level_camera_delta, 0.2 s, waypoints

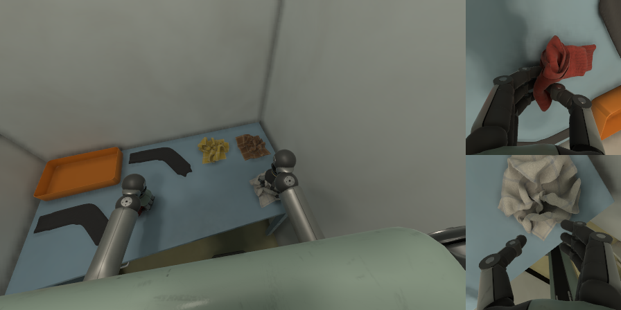R 176 720 329, -1 100 1, 90 1 -44, 57, tips 0 -38 145, 23 37 147, 0 37 147, -23 37 147. L -430 790 279, -29 96 2, -95 -29 10, 7, tips 0 10 143, 23 -10 145, 0 -15 147, -23 -9 145. Base. Head -9 54. Camera 1625, 0 81 58, 100 0 0

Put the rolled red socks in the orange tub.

R500500500500501500501i500500500m500500500r500500500 L503493500498496470493t500494497i500502499m500506498r500503499 B500500500
